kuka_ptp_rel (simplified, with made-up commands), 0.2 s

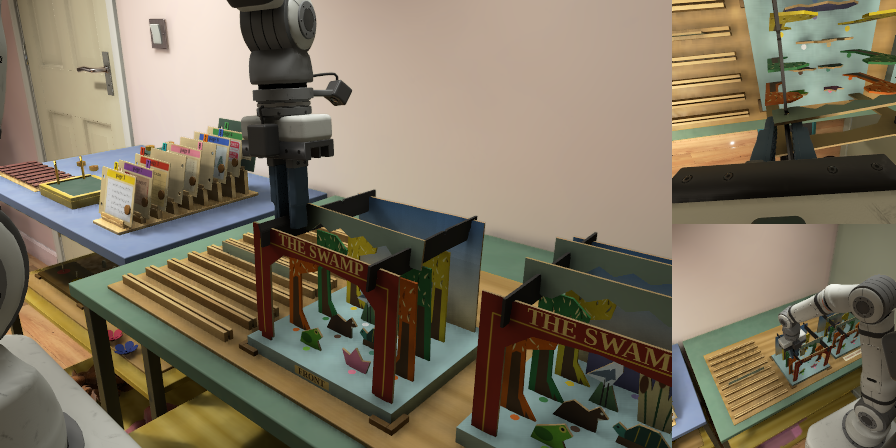R joints -15 14 122 -7 49 18, 450 84 182, -6 -11 -99, 4 -99 10, 16. Torso joints 475. Base. Camera 21 -421 411, 67 66 -34, 70 -71 -1

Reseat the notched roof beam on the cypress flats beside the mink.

PTP_REL {A1 0.66, A2 -3.06, A3 -0.20, A4 2.33, A5 1.00, A6 -2.60}
GRIP(17.9)
